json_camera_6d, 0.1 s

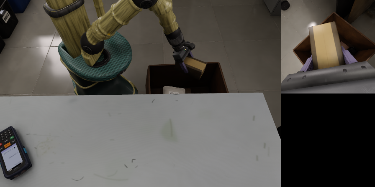R 267 -153 1046, 51 68 52, -53 73 -43, 75. Camera 1395, -6 -54 -84
{"arm": {"position": [0.267, -0.153, 1.046], "rotation": [0.678, 0.055, -0.733, -0.528, 0.730, -0.433], "gripper": 0.075}}

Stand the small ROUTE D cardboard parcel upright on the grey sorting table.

{"arm": {"position": [0.264, -0.171, 0.993], "rotation": [0.642, 0.099, -0.760, -0.593, 0.693, -0.410], "gripper": 0.065}}
